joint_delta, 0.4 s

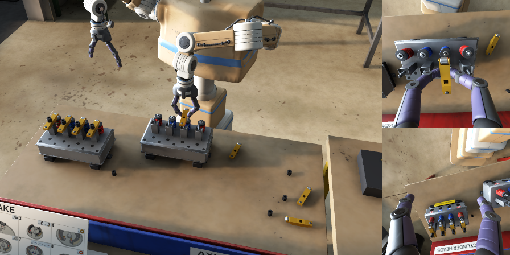R joints 143 43 -116 119 -83 37 69, 325 -307 298, 0 0 -100, 0 100 0, 126, tips 0 -74 146, 0 74 147. L joints 119 7 -109 99 -70 25 108, 367 96 197, 0 0 -100, -27 96 0, 13, tips 0 14 145, 0 -17 145. Torso joints 505. Base. Camera 1321 622 1142, -65 -34 -68, -47 88 1

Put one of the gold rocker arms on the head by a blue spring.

Rt500500500i500500500 L494504499520506474508487t500480489i500532483 B500500500
